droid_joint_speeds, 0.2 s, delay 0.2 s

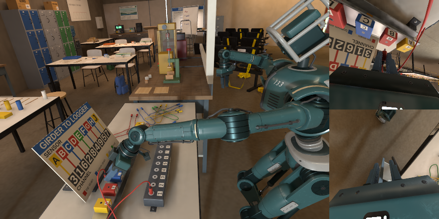R joints 115 90 -99 117 103 -107 70, 318 -410 219, -8 6 -99, 65 76 -1, 29. L joints 97 35 -119 40 -89 43 -145, 732 456 154, 60 24 -77, -38 92 -1, 13. Torso joints 369. Base. Camera 359 938 672, 25 -87 -42, -97 -25 -6

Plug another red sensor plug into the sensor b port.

[0.00, 0.00, 0.00, 0.00, 0.00, 0.00, 0.00, 0.74, 0.00, 0.00, 0.00, 0.00, 0.00, 0.00, 0.00, 1.00, 0.000, 0.000, 0.000, 0.00]
